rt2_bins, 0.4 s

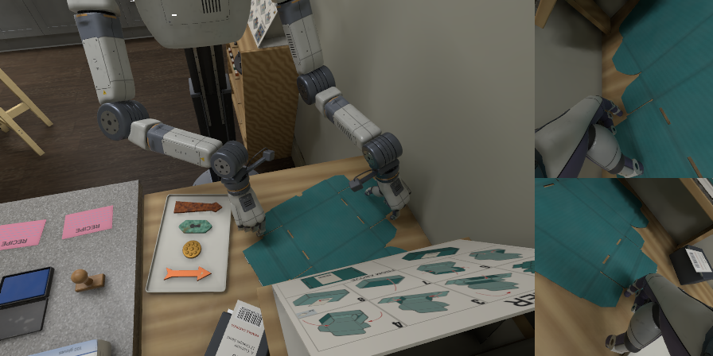R 525 46 22, -17 -6 -98, 94 30 -18, 49, tips 15 3 125, 14 90 125, 6 44 74, -10 40 66, -21 39 60. L 560 431 24, -28 10 -95, -86 -47 21, 58, tips 15 2 124, 15 -97 125, 6 -44 74, -10 -40 66, -21 -39 59. Base. Camera 899 -7 747, -57 15 -81, 23 97 2

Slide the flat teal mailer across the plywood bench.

0 117 133 128 128 128 134 125 128 128 128 128 128 128 128 128 128 128 128 128 128 128 128 122 125 128 126 125 124 104 128 128 128 128 129 128 128 128 128 128 128 128 128 128 128 128 128 128
